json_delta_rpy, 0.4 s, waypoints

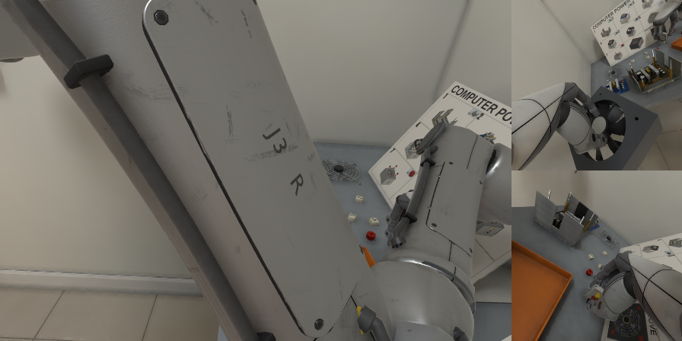R 522 -396 41, 0 0 -100, 73 68 0, 22, tips 16 32 134, 26 69 135, 7 70 136, -11 45 68. L 530 163 208, 0 0 -100, -83 56 1, 21, tips 14 -25 134, 19 -76 135, 7 -49 67, -11 -47 60. Base. Camera -1 -447 438, 69 52 -50, 63 -77 7

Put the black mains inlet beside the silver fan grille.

{"right": {"position": {"x": 1.7, "y": 7.5, "z": 65.8}, "thumb": {"thumb_x": 0.3, "thumb_y": 0.3, "thumb_z": 0.1}, "middle": {"middle_x": 0.0, "middle_y": 0.1, "middle_z": 0.0}, "ring": {"ring_x": 0.0, "ring_y": -1.6, "ring_z": 2.9}}, "left": {"position": {"x": -0.1, "y": -0.1, "z": 1.0}, "grip": 0.06, "thumb": {"thumb_x": 1.0, "thumb_y": -28.5, "thumb_z": -9.0}, "index": {"index_x": 2.0, "index_y": 27.2, "index_z": -9.1}, "middle": {"middle_x": 0.0, "middle_y": 0.7, "middle_z": 0.2}, "ring": {"ring_x": 0.0, "ring_y": -0.1, "ring_z": 0.0}}}
